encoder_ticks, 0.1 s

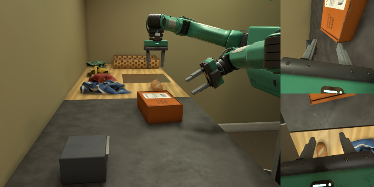R joints 108 38 -97 93 104 -93 -37, 617 -188 187, 1 1 -100, 100 3 1, 60. L joints 98 30 -102 137 31 -100 17, 528 86 145, 87 3 -50, -50 -1 -87, 50. Torso joints 514. Base. Camera 885 963 382, -16 -95 -28, -99 16 0
3272,2480,949,3110,3227,992,1633,60,3158,2395,888,3602,2404,913,2244,50,514,0,0,2048

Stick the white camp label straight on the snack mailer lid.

3275,2482,944,3108,3230,993,1628,60,3175,2447,919,3612,2476,952,2208,50,514,0,0,2048
